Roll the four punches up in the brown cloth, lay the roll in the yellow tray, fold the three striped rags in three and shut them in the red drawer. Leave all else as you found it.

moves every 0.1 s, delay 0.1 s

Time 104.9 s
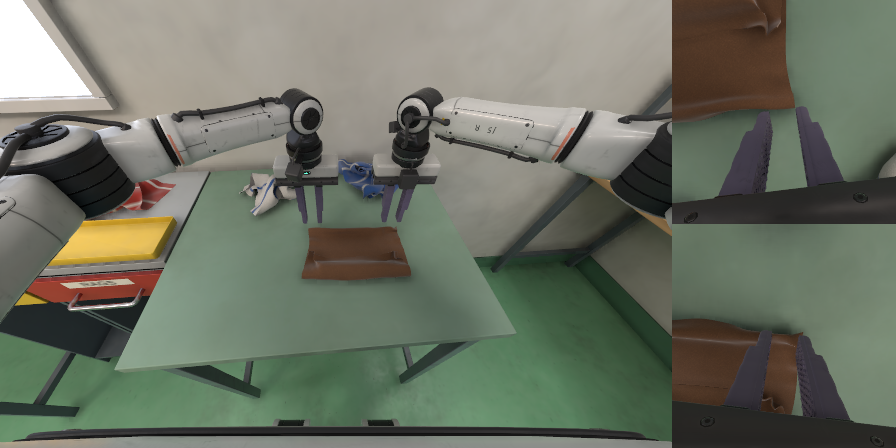C548 R539606350500600500600500502027e592531297 L488606348500600499400500496026e430534301 E500548

R501517502501500500497 L503517501501500500497
R500516500 L502516500501500500497
R500514499 L501514499500500500497
R501509499 L500509499
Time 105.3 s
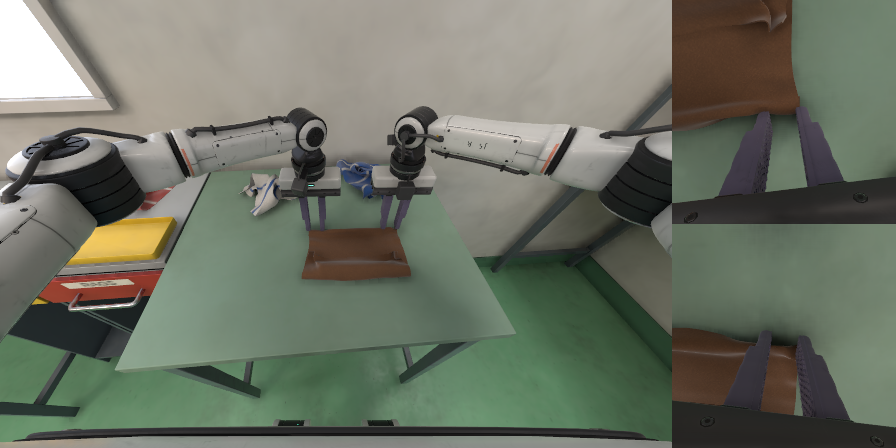C548 R539613350500600500600500502027e591534297 L489613348500600500400500496023e431538301 E500548

R501503500 L500503500
hold
hold
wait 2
R500501500500500499496 L500502500500500500496
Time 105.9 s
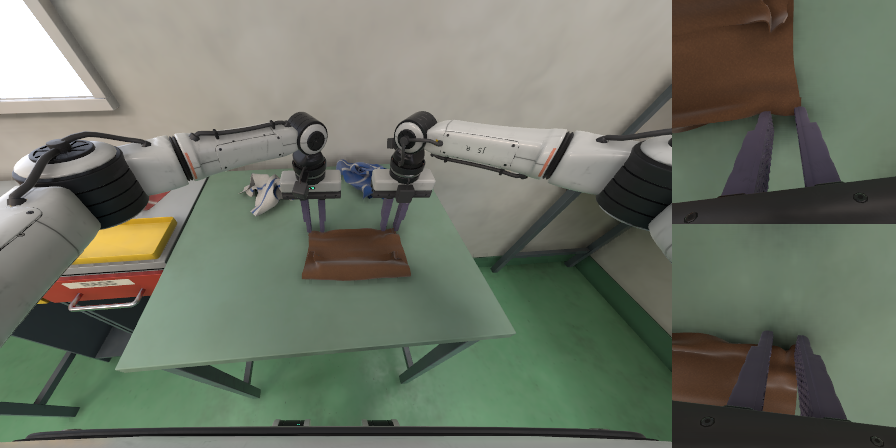C548 R539613350499600500600501502024e592534297 L489613348500600500400500496023e431538301 E500548

R499501500500500499490 L501502500500500500490
R498501500500500500490 L502502500500500500490
L502502500
R499501500499500500497 L502502500
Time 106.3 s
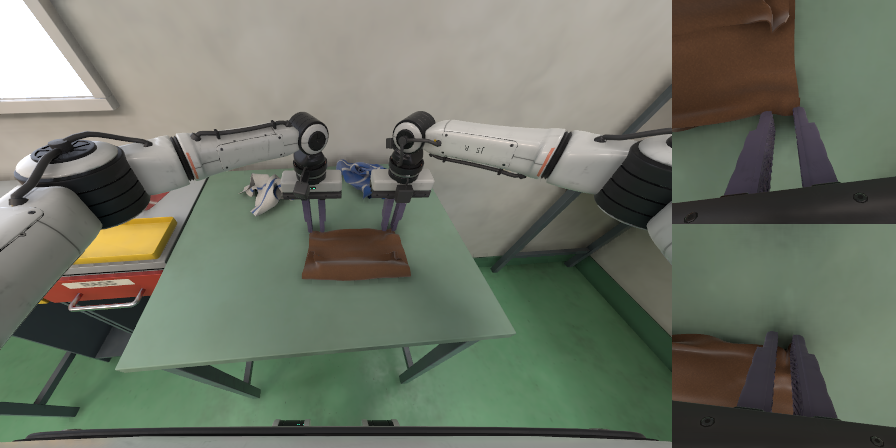C548 R538613350500600501600500502014e591534297 L490613348500600500400500496013e432538301 E500548

R499501500499500499495 L502502500500500500495
R499501500 L502502500
R499501501500500500497 L502502500
R498501501 L502502500500500500497
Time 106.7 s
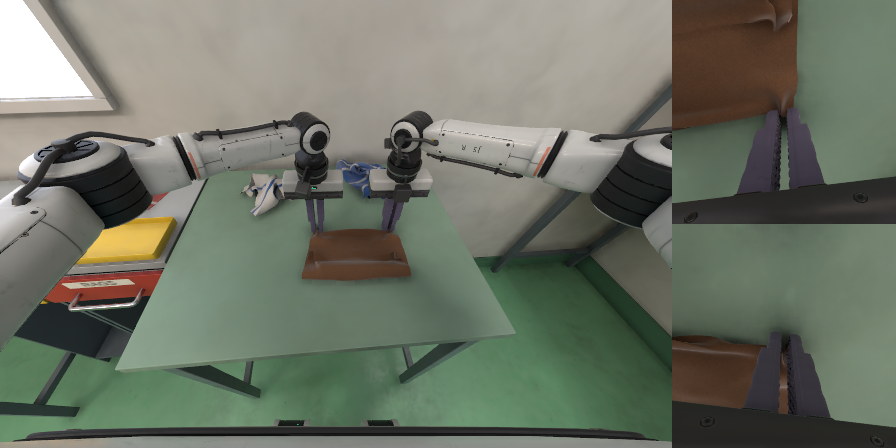C548 R538613350500600500600500502003e590534297 L490613348500600500400500496007e433538301 E500548

R498501500501500500504 L502502499
L501502499500500500504
R500501500500500500500
hold
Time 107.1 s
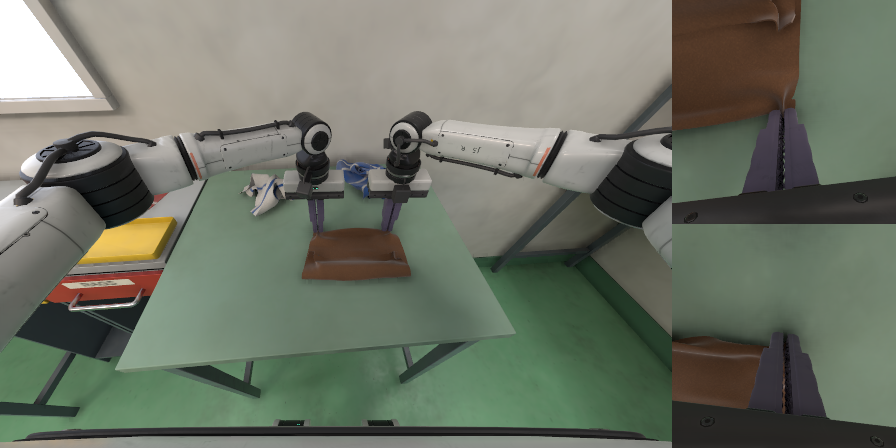C548 R537613350500600500600500502004e590534297 L491613348500600500400500496003e433538301 E500548

R500501501500500500495 L501502500500501499495
hold
hold
hold
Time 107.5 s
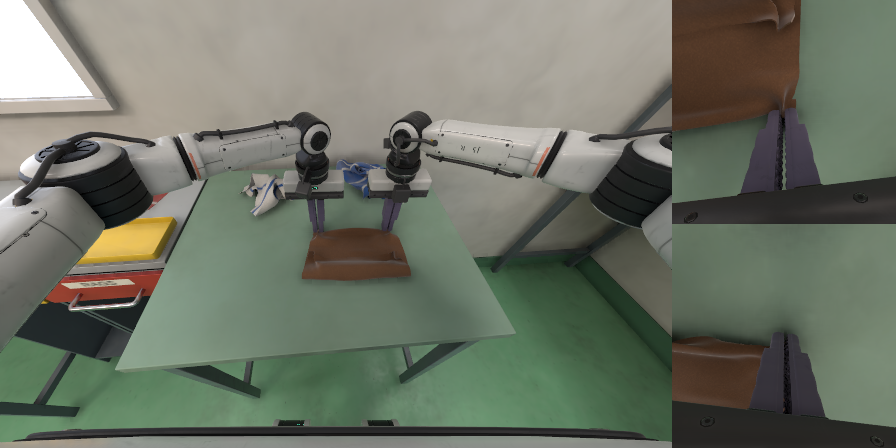C548 R537613350500600500600500502002e590534297 L491613348500600500400500497004e433538301 E500548

R500501500
hold
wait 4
R501496499 L500496500
R501489498 L499490499
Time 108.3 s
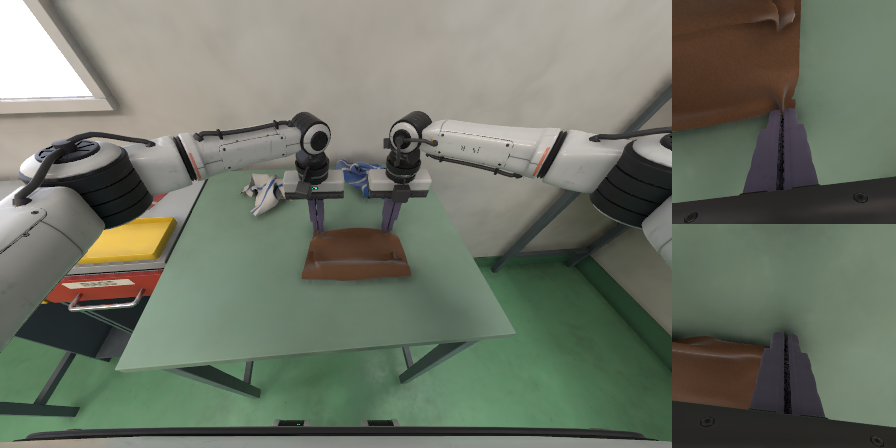C548 R537613349500600500600500502002e590534297 L491613348500600500400500497002e433538301 E500548

R501481497502500500500 L499481497502500500500
R501475494504500500500 L499475494505499500500
R501470490505500500500e508492498 L498470490507499501500e483480497
R502469484505500500500e519481490 L498469485507500501500e483478495
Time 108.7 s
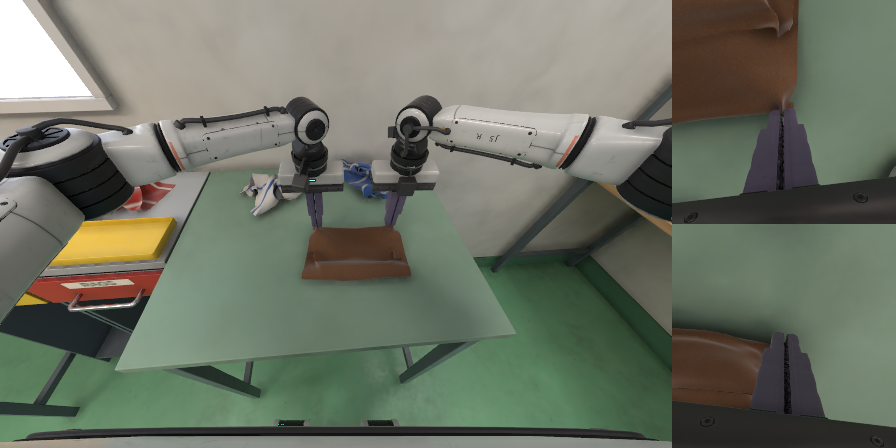C548 R538601347500600506600500502002e595529295 L490602346500600508400500496002e427531300 E500548

R503470478506500501500 L499469478507500500500e482480495
R502471473507500501500 L500470473508500500500
R501477467507500500500 L500476468509500500500
R501482465507500499500 L500481464510500500500
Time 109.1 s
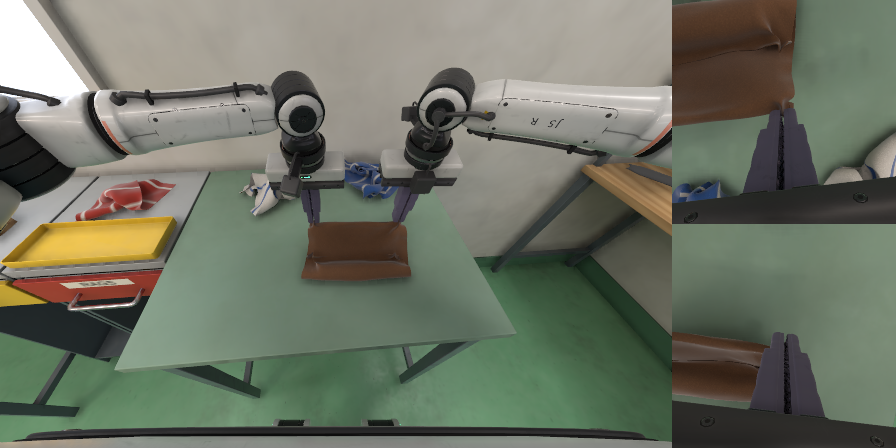C548 R539590335499598517600500502002e606521288 L490589334500598521400501496002e418524297 E500548

R500489463507500500500 L500489463509500501500
R500495464506500500500 L500496464508500501500
R501503466505500500500 L501503466506500501500
R501509467504500500500 L501508467505500500500e503495500
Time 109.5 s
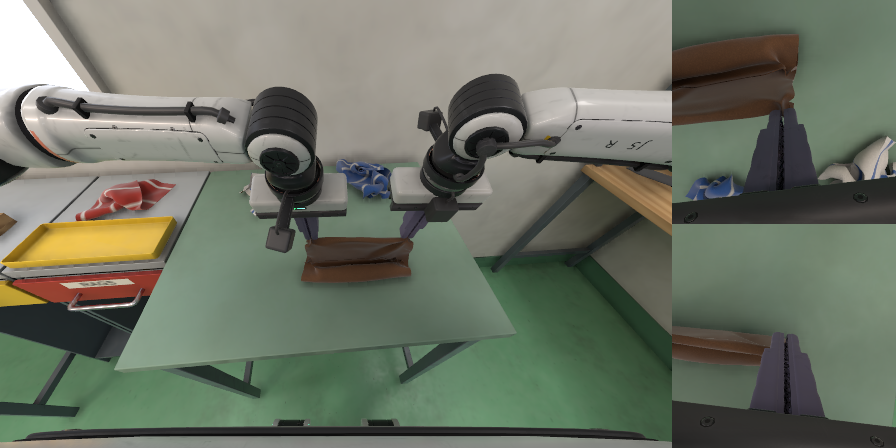C548 R539587319499596528600500502002e612519283 L490587318500594534400501496002e415521296 E500548

R500514470503500500500 L501514470505500500500e506499502
R500518473503500500500 L501518473505500501500
R500523478503500500500e501507501 L500522477503500501500
R500525482502500500500 L500525482502500500500
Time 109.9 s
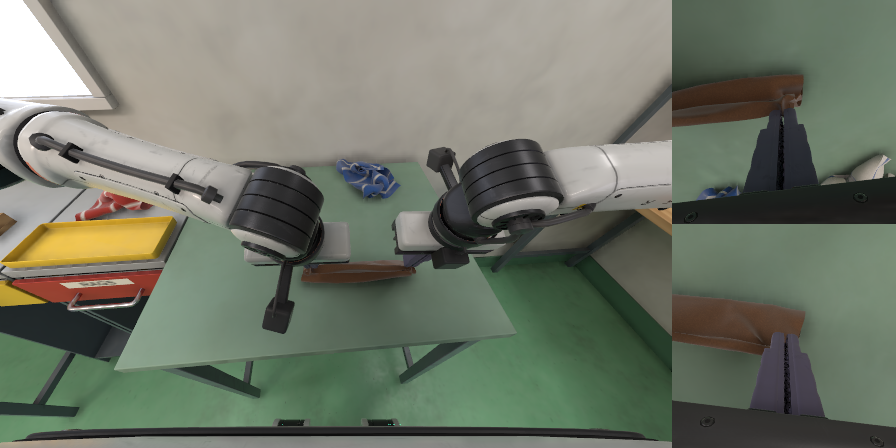C548 R539595307499594533600500502002e614522282 L491594306499591541400501496002e419522297 E500548

R500525487502500500500 L500525487502500500500
R500523492502500500500 L500522491502501500500
R500513496 L501513495
R500504498 L500504498500500500500
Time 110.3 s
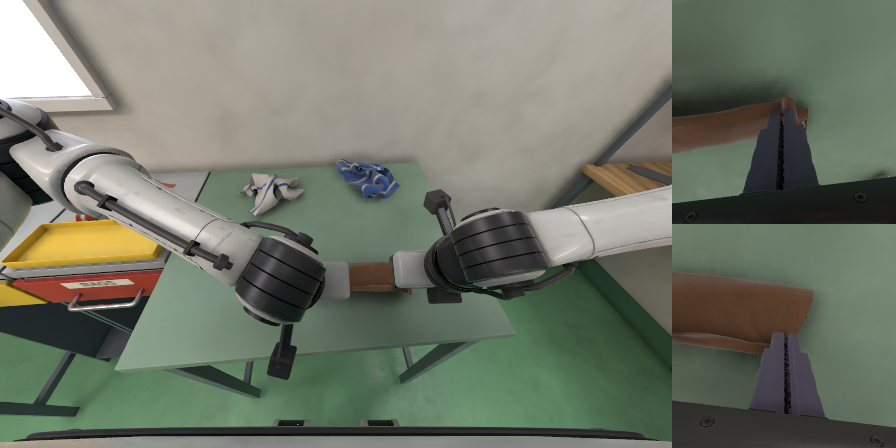C548 R539604303499593536600501501002e613527283 L491604302499590544400501497002e422527299 E500548

L500500500
hold
hold
hold
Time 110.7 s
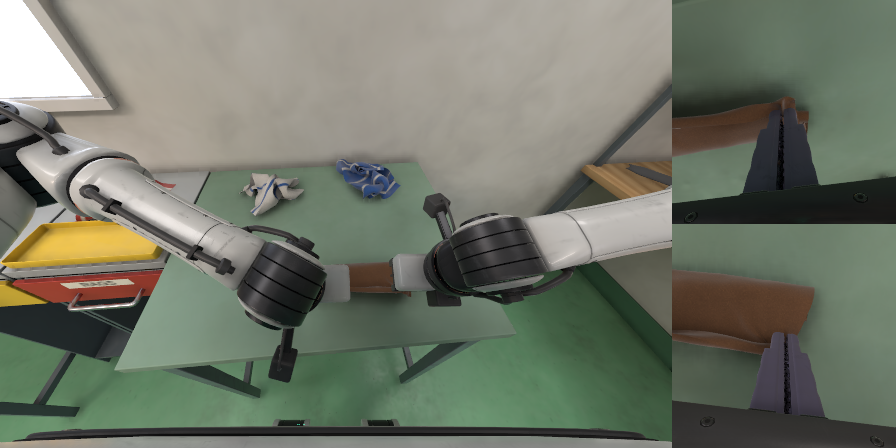C548 R539604303499593536600500502002e613527283 L491604302499590544400501497002e422527299 E500548

hold
hold
hold
hold
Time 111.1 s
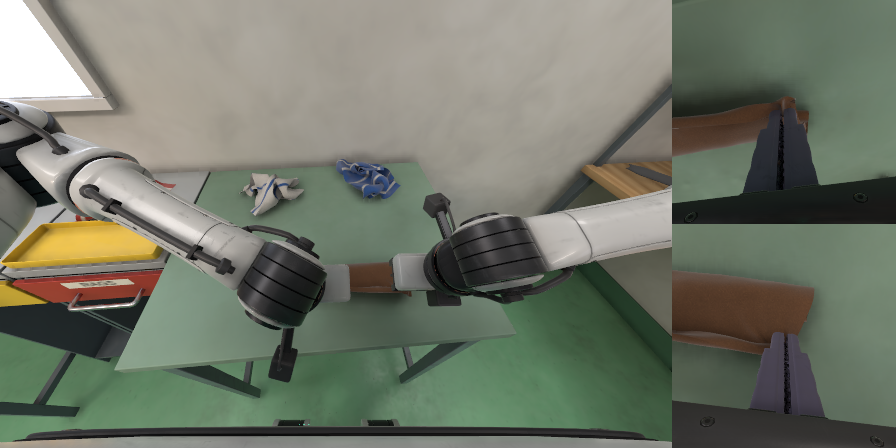C548 R539604303499593536600500501002e613527283 L491604302499590544400501497002e423527299 E500548

hold
hold
R500501500 L500501500501500500500
R500507500501500500500 L500507500502500500500
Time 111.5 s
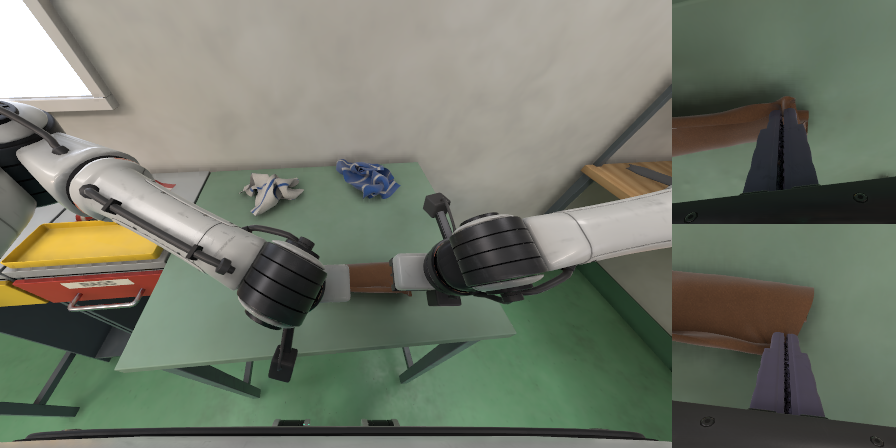C548 R539604303499593536600500501002e614527283 L491604302499590544400501497002e423528299 E500548

R500513501502500500500 L500513500502500500500
R500515502 L500515501
R501514502501500500510 L499514502500500500510
R502508501 L497508502500500500500
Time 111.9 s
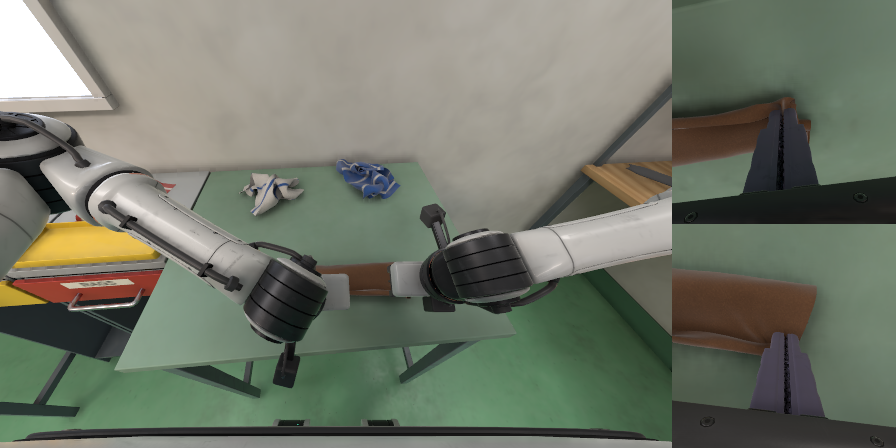C548 R539610304499593538600500501002e613531284 L491610303499589546400501497002e424531299 E500548

R504502500500499500518 L495503500500500500518
R505500499 L494501499
R505500499500500500506e504497496 L495500499500500500512
R504500499e504496497 L496499499
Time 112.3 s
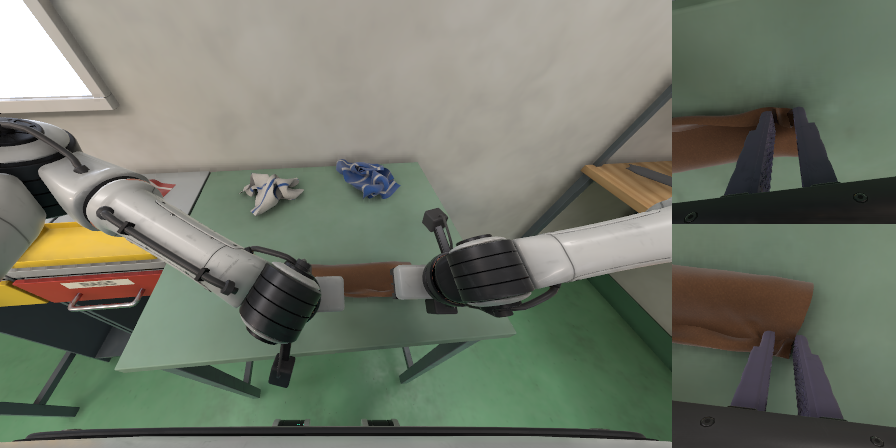C548 R541611304499593538600500502026e615531282 L489610302499589546400501497026e421531299 E500548

R504500500 L497499499
L498500500
hold
hold
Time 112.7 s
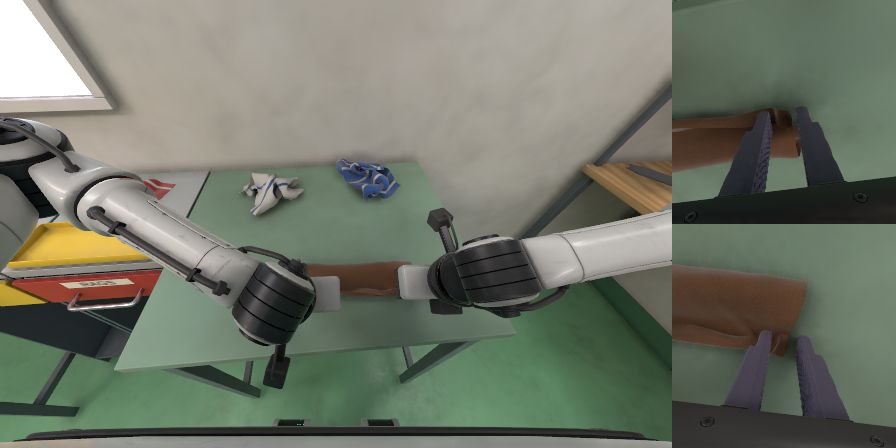C548 R542610304499593538600500502026e616530281 L488610302499589546400501497026e421531298 E500548

hold
R502496499498500500500 L501496498
R505492498496500500500 L502492496500498500500
R506489500496501500500 L503489496498492498500
R507489501496501500500 L504488498496485496503
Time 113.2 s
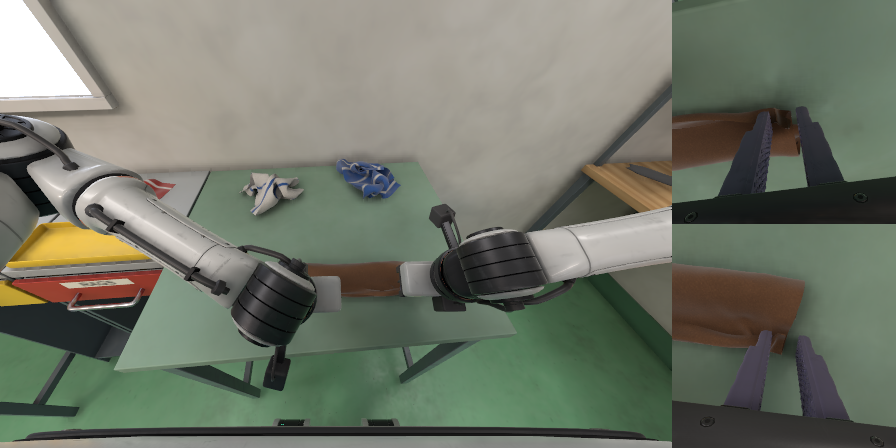C548 R544608303499594534600500502026e618528279 L488608301498589545400501494026e422530299 E500548

R507489501496500500500 L505488501496482496500
R508488502496500500500 L508488502496482496506
R510488503496500500500 L509488503496482495500
R511489504496501500500 L509488504496482495511
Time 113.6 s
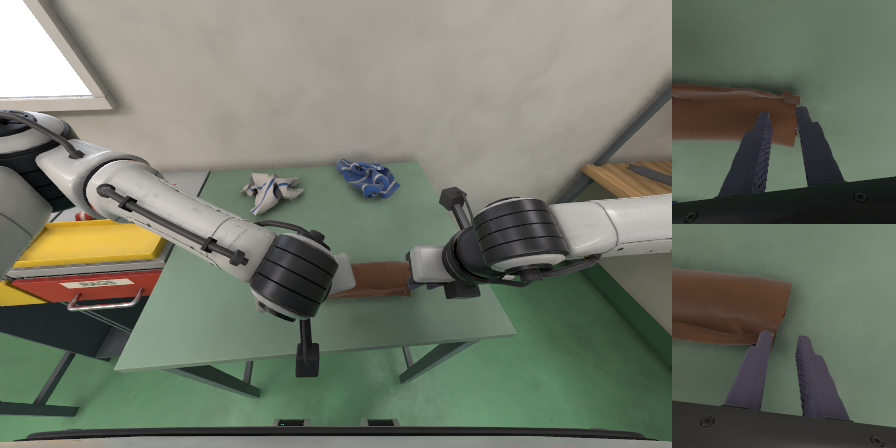C548 R547603304499596529600501501026e622525275 L491602302493592539406507467032e425530300 E500548

R511489504495501500500 L511490505495483496500
R511489505495500499500 L512491507495483496504
R512489506496500499500 L513492508496482495500
R512489506496501500503 L514493508496482495504
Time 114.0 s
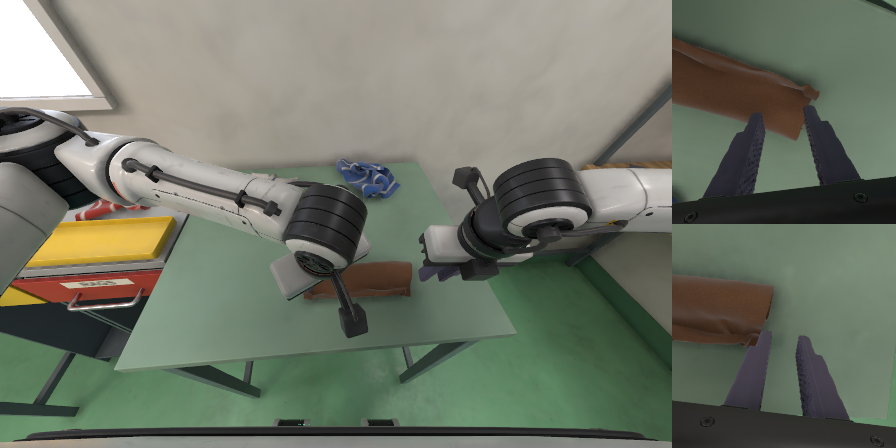C548 R552598306500598522600500501026e624523271 L496598304490595529419509443041e430530300 E500548

R513490506496501500500 L514494508496483496500
R513491507496500500500 L515496509496483496504
R513492508496500500500 L514498509496482495500
R513493508496500500500 L514499509496482495504
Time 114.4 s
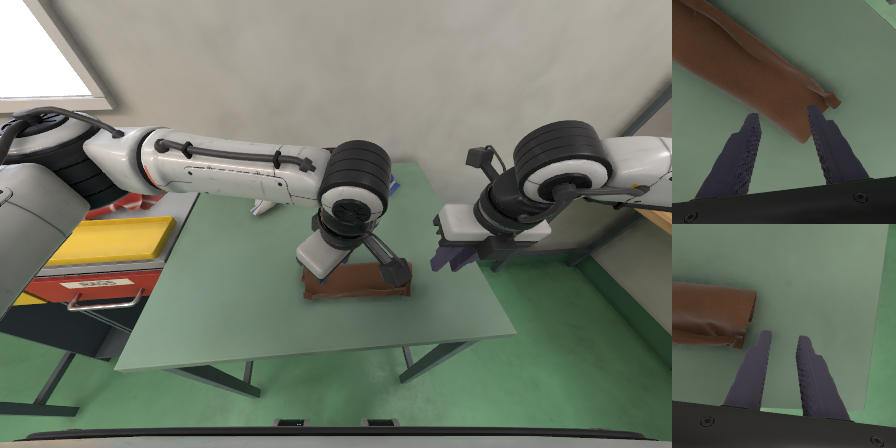C548 R558593309499599516600501500029e627523268 L502595308490597520438509422049e435532301 E500548

R513493508496501500500e502496496 L514500508496482495500
R513494508496501499500e501495498 L514501508496483495504
R512494508496500499500 L513503508496483496500
R511495508496500500500 L512505507496482496505
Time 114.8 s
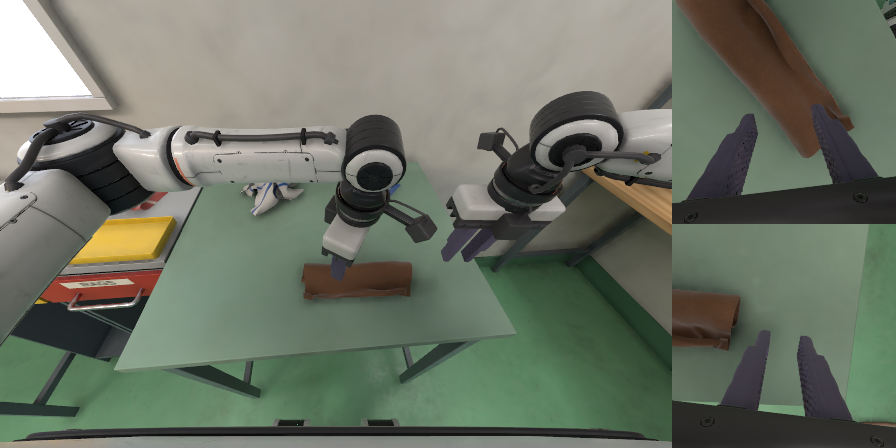C548 R563591313500600509600500499029e627521267 L508596311492599511462507408057e439534302 E500548

R511496507496501500500 L511506506497482495500
R511497506496501500500 L510507505497483495504
R510497507496500500500 L509507504496483495500e502504500
R509498506496500500500 L507508503496484496500e500504500
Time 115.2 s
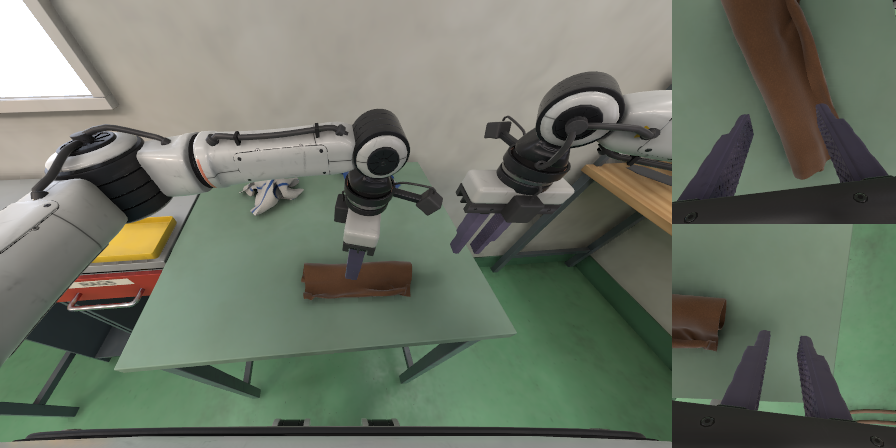C548 R568589316499600503600501498029e627521267 L513598314497600503489503401066e441537302 E500548

R505499504 L503505502498490497500e499504500
R501499501 Le498502500
hold
L500500500500500500500
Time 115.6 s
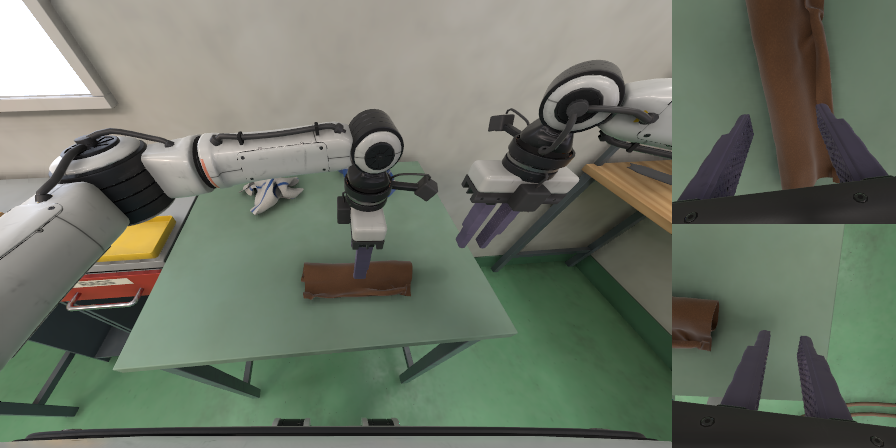C548 R570587317499600500600501499029e627521267 L514599315500600500502500400066e440537302 E500548

L500501500500500500493
L500507499
L500514499500500500488
L500519499
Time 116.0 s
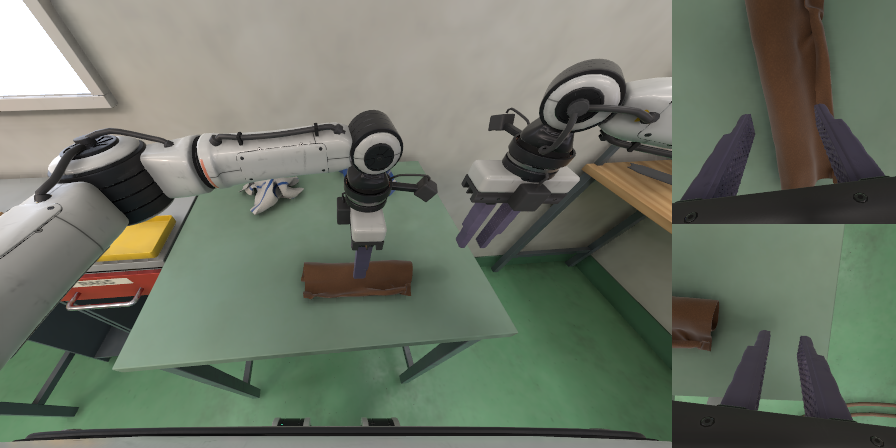C548 R570587317500600500600500499029e627521267 L514601314500600500502500400054e440539301 E500548

L500521500
L500519500
L500516500
L500510499
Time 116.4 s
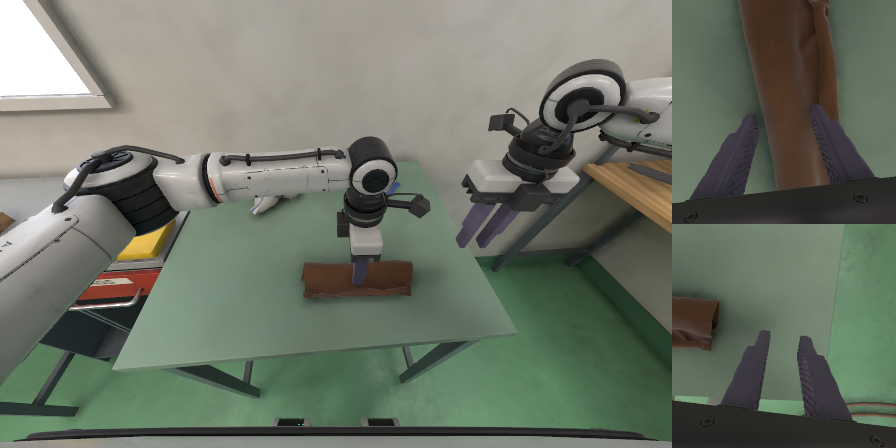C548 R570587317500600500600500499029e627521267 L515610314500600500502500400054e440543301 E500548

hold
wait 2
L500500500500500500494
hold
hold
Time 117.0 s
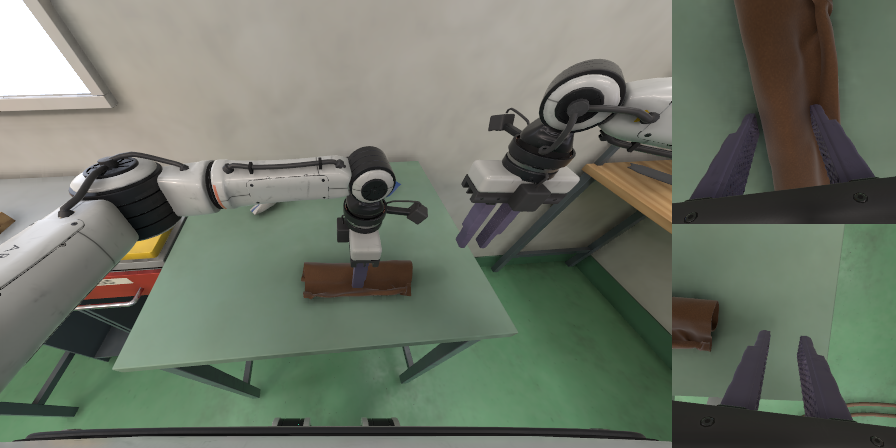C548 R570587317500600500600500499029e627521267 L514611314500600500502500400054e440544301 E500548

hold
hold
L500500501500500500497
hold
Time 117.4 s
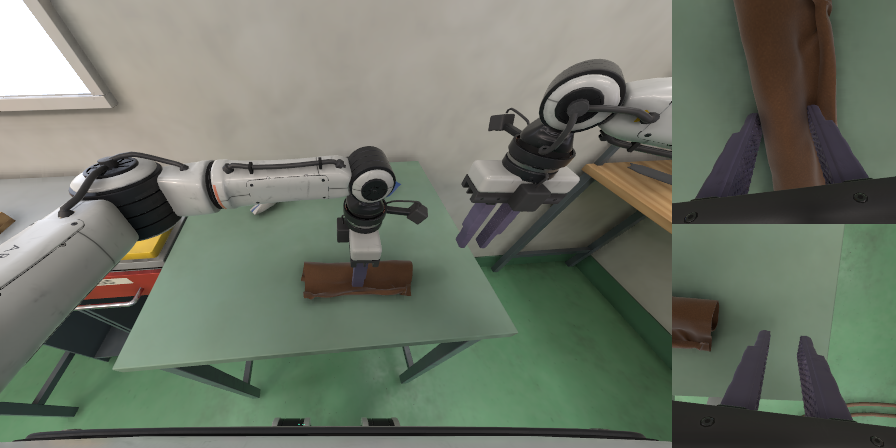C548 R570587317500600500600500499029e627521267 L515611314500600500502500400046e440544301 E500548

hold
L500500500500500500496
hold
L500500500500500500492
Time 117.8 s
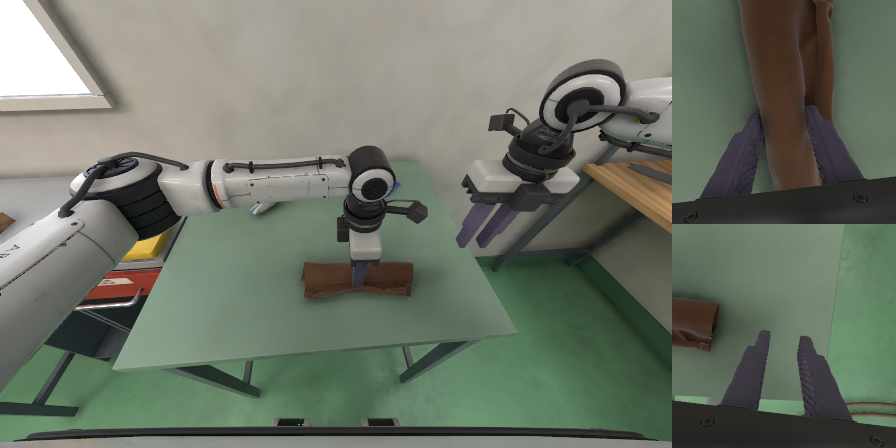C548 R570587317500600500600500499029e627521267 L514611314500600500502500400044e440544301 E500548

hold
L500500500500500500490
hold
L500500501501500500490
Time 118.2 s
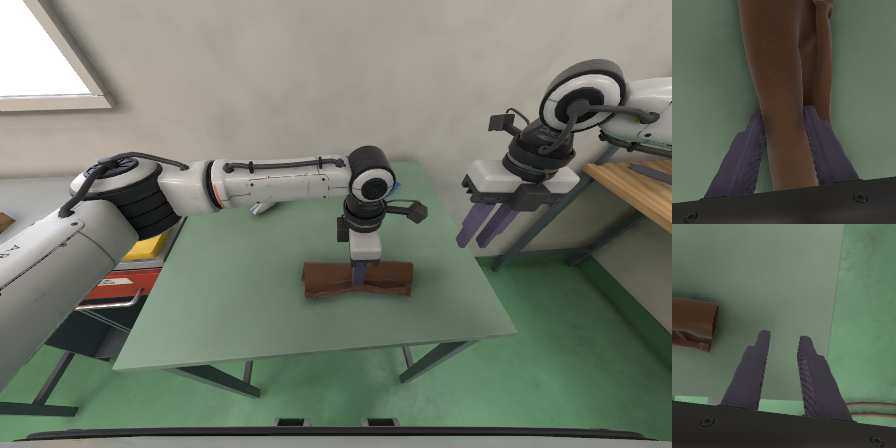C548 R570587317500600500600500499029e627521267 L515611314500600499502499400040e440544301 E500548

L500500501501500500490
hold
hold
hold
L500500500
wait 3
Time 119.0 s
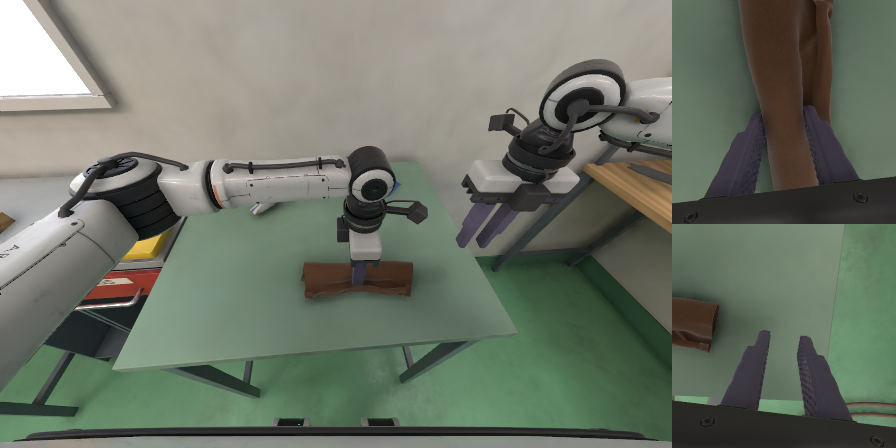C548 R570587317500600500600500499029e627521267 L515611314500600500502500400040e440544301 E500548

L500497500
L500494500
L500489500
L499484500
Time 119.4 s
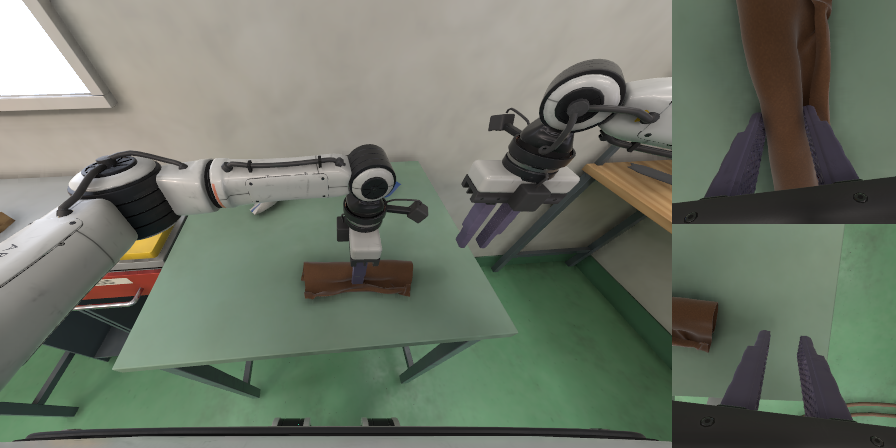C548 R570587317500600500600500499029e627521267 L514609314500600500502500400040e440543301 E500548

L498481501
L497478501
L495477501
L492479501
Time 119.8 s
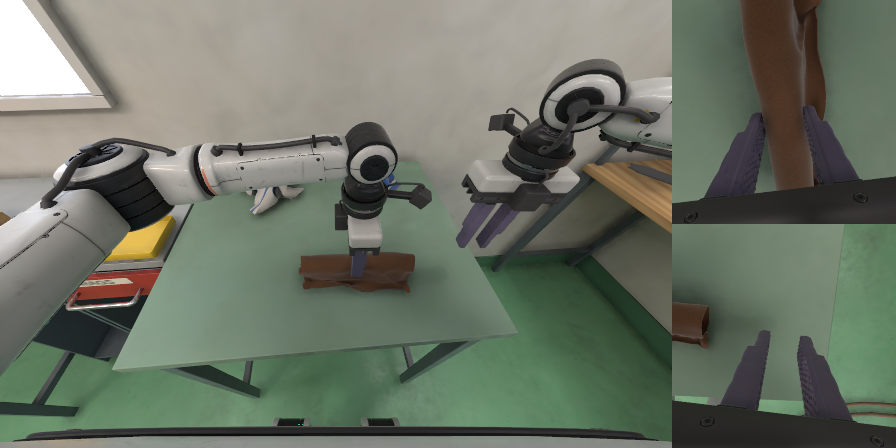C548 R570587317500600500600500499029e627521267 L513601315500600500502500400040e439539301 E500548

L489481502
L486483503e489488500
L485486503
L484488503
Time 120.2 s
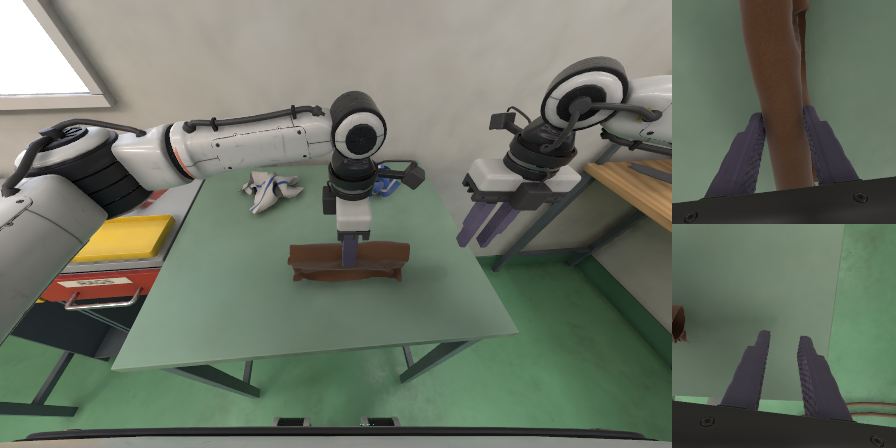C548 R570586317500600500600500498029e627520267 L507593316500600500502500400040e433533301 E500548

L485491503
L486494502
L492496501
hold
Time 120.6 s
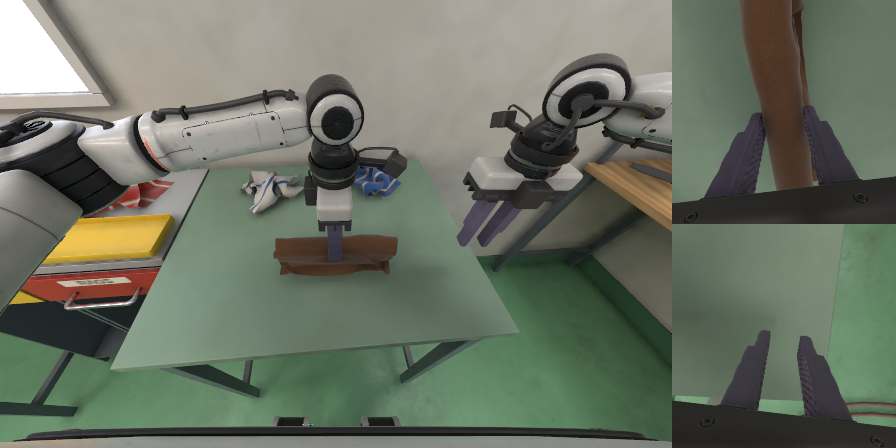C548 R570586317500600500600500499029e627520267 L502591317500600500502500400040e429533300 E500548

L500498500
hold
hold
hold
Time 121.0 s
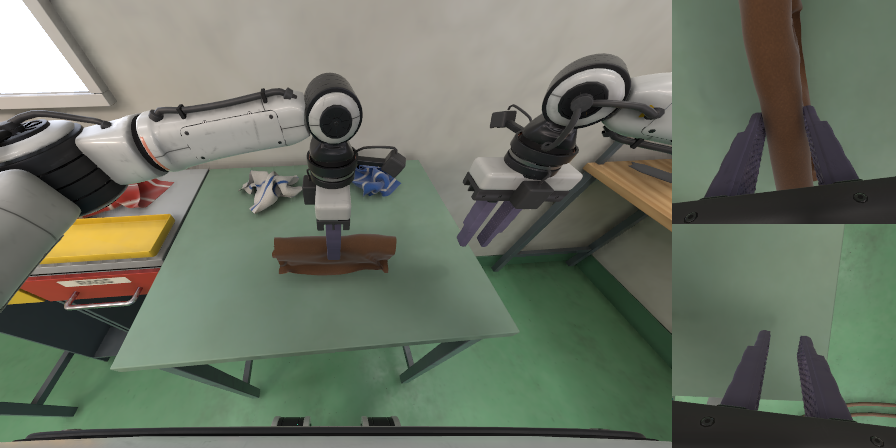C548 R570586317500600500600500499029e627520267 L502591317500600500502500400040e429533300 E500548

hold
hold
hold
hold
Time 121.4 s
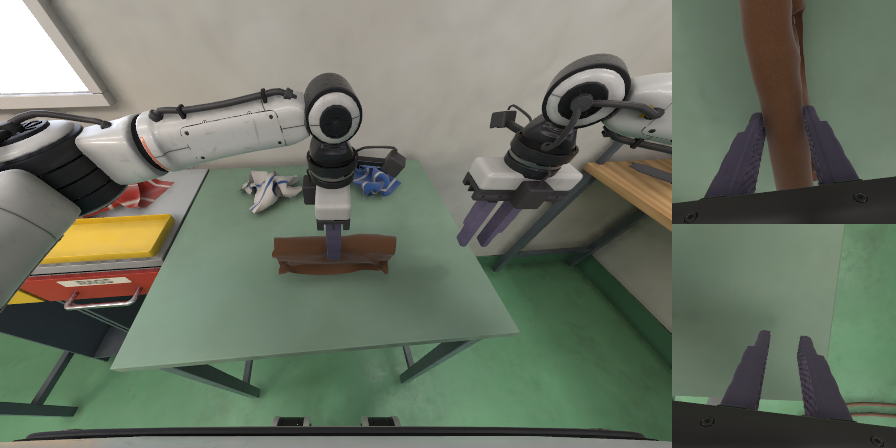C548 R570586317500600500600500499029e627520267 L502591317500600500502500400040e429533300 E500548

hold
hold
hold
hold
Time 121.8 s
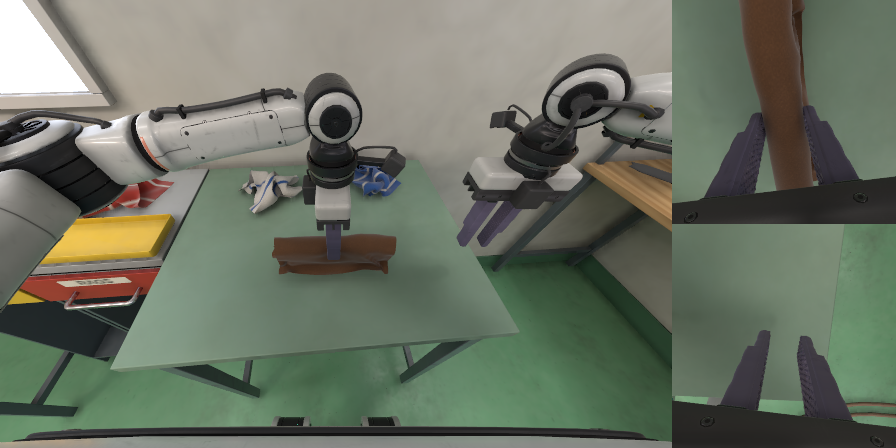C548 R570586317500600500600500499029e627520267 L502591317500600500502500400040e429533300 E500548

hold
Re500494500 L487496502501500500500
L473494504502500500500
L465493505502499500500
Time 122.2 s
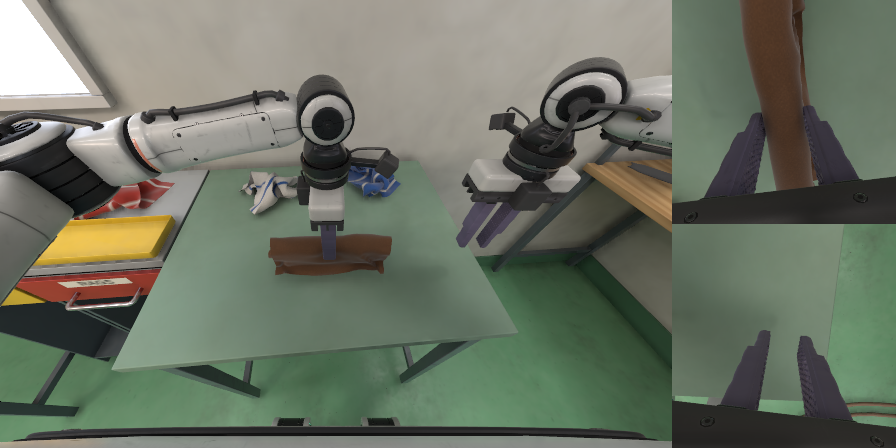C548 R570588317499600500600501499029e627520267 L496591318500600502502502400040e423533299 E500548

L463494507502499501500
L463492510503500501500
L461492511503500501500
L459493513503499500500
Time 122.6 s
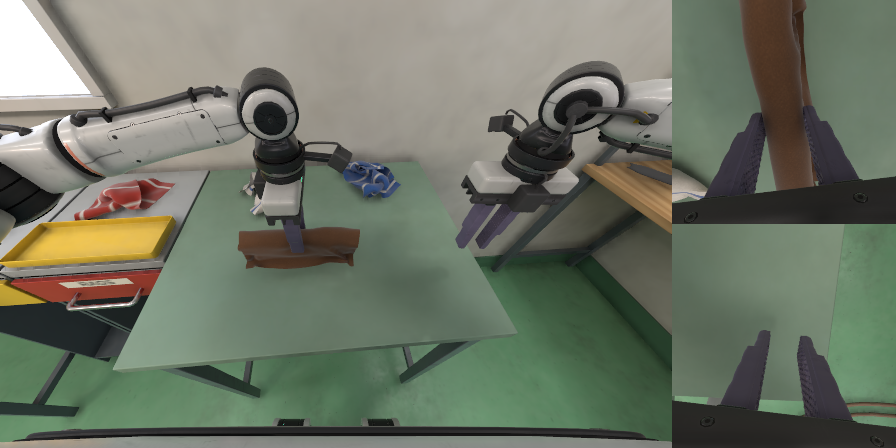C548 R570588317500600500600500499029e627521267 L479589322500600506503506400040e409533294 E500548

L457494514503499500500e468496482
L456494515502499501500e471495482
L455493517502499501500e473497481
L454495518503499501500e474500480
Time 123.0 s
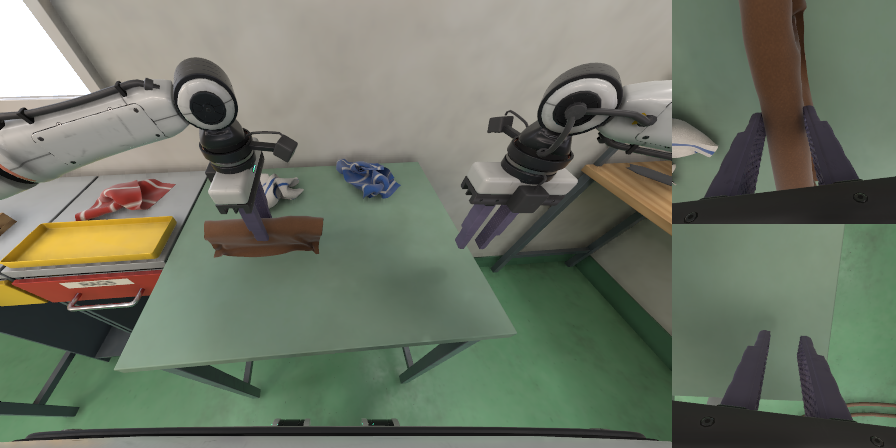C548 R570588317500600500600500499029e627521267 L460587329500600510504510401040e395532285 E500548

L453495518503500501500e474499478
L453494518503500500500e478497479
L452495519503499500500
L452496519503499501500
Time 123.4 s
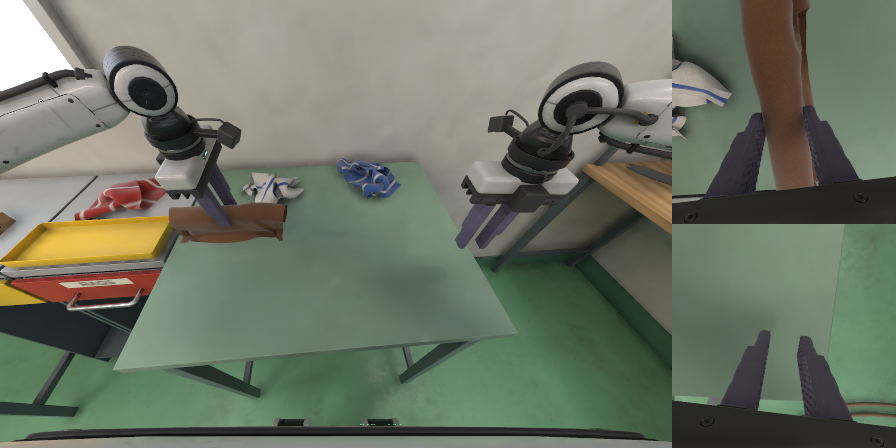C548 R570587317499600500600501499029e627520267 L439585337500599514505514401040e385531276 E500548

L451496519503499501500
L451496518503499501500
L451496518504500501500
L451497517504500501500
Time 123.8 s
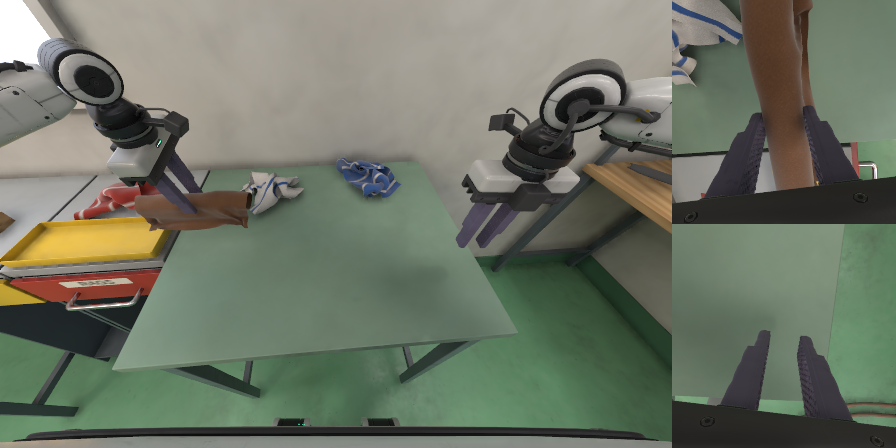C548 R570587317500600500600500499029e627520267 L417584345499598518505519402039e380532269 E500548

L450498517503499501500e492498487
L451498516503499500500e494497491
L452498515503499500500e496499493
L453499513503499501500e497500495
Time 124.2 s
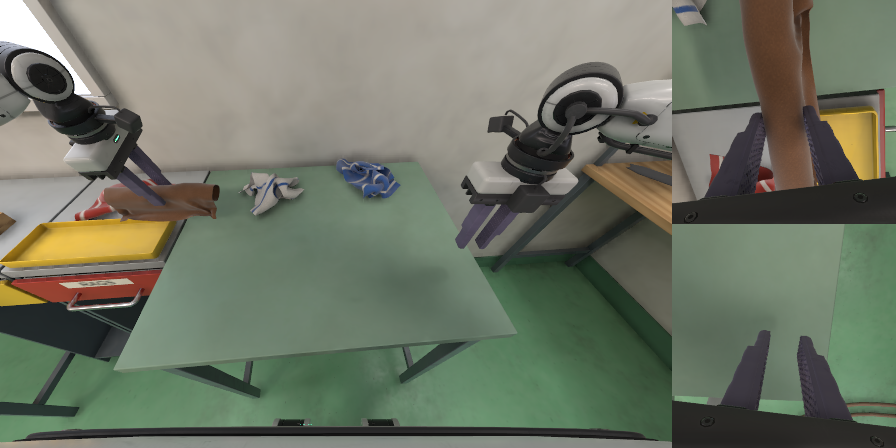C548 R570588317500600500600500499029e627521267 L395585352499597523506523403040e377532265 E500548

L454499513503499501500
L455499511503499501500
L456500510503499501500
L458500508504499501500
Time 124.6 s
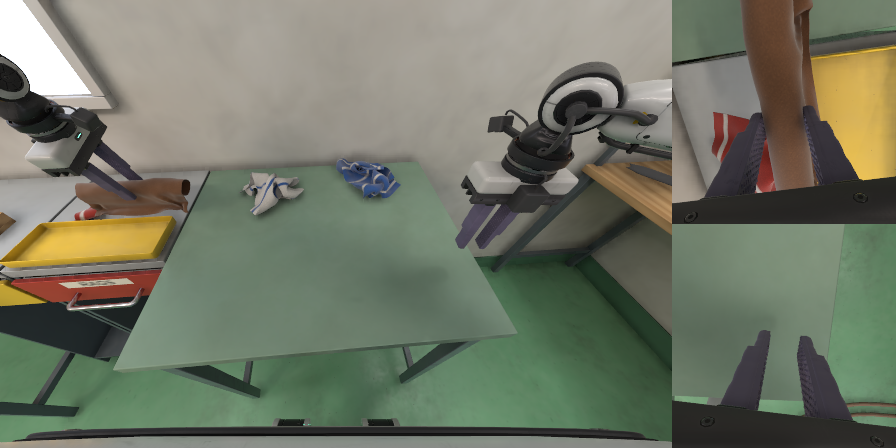C548 R570588317500600500600500499029e627521267 L374586357498596527507527404040e377533265 E500548

L460501507504500501500
L461502505503500501500
L464502504503499501500
L466504503503499501500
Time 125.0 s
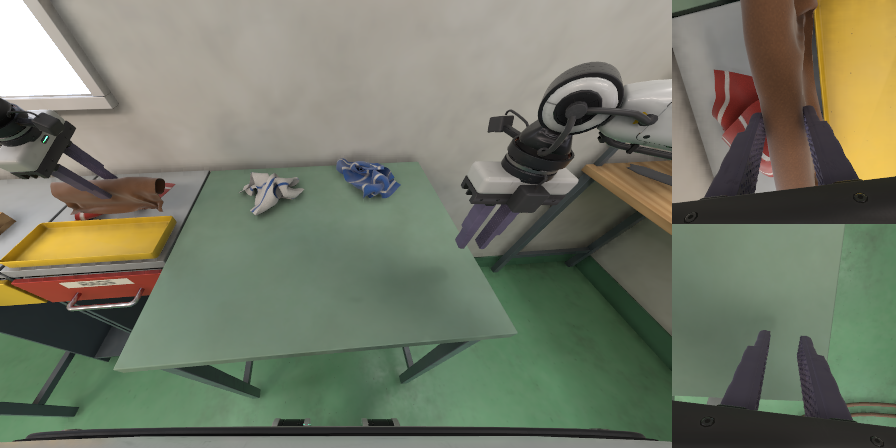C548 R570588317500600500600500499029e627521267 L357588360498595532508532405040e378534266 E500548

L470504501503499501500
L483502500
hold
hold
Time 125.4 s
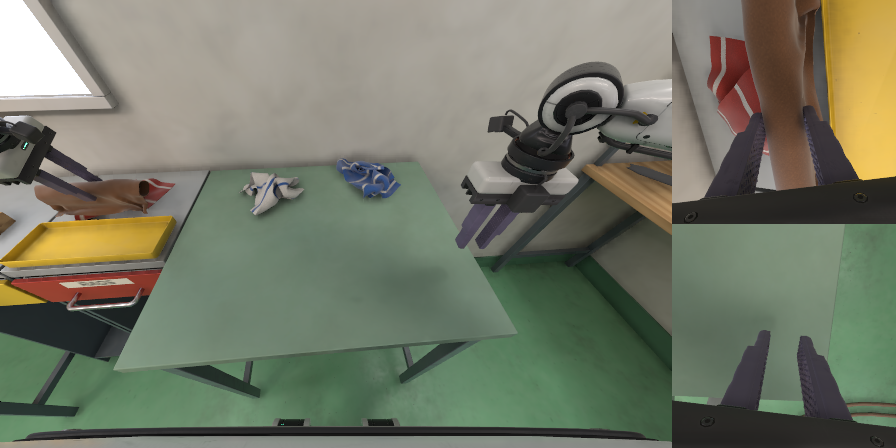C548 R570588317500600500600500499029e627521267 L349590360497594534508534406040e379534268 E500548

hold
hold
hold
L500496499
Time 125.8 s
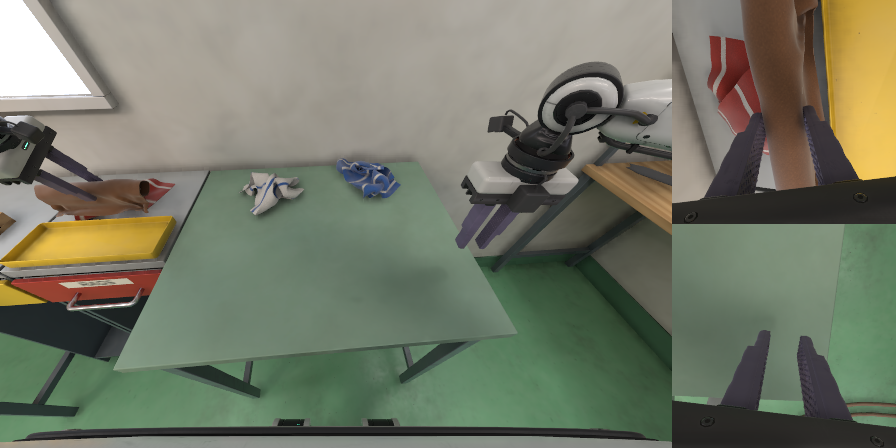C548 R570588317500600500600500499029e627521267 L349590360497594534508534406040e379534268 E500548

hold
hold
L501498500
hold
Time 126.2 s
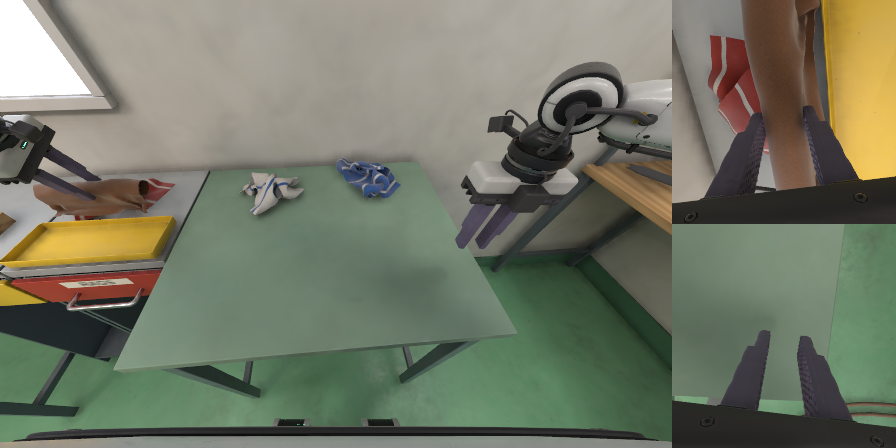C548 R570588317500600500600500499029e627521267 L349589360497594534508534406040e379534268 E500548

hold
hold
hold
hold
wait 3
